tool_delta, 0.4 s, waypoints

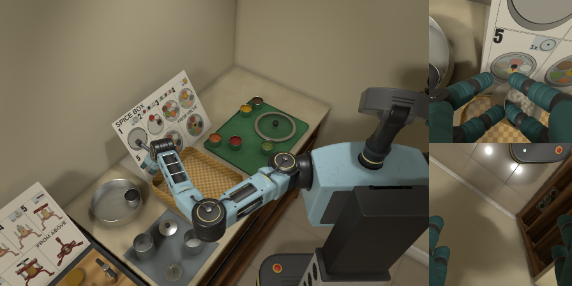R 733 907 893, 0 100 0, -100 0 -1, 112, tips 19 -66 131, 19 66 131, -19 66 131, -19 -66 131. L -240 1021 816, -31 85 42, 53 -21 82, 14, tips 19 15 131, 19 -15 131, -19 -2 126, -19 11 131. Base. Camera 1986, 0 74 67, 100 0 0

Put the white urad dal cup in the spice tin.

R500500500t500500500i500500500m500500500r500500500 L543399514505503491501t500499500i500500500m500510495r500490496 B500500500
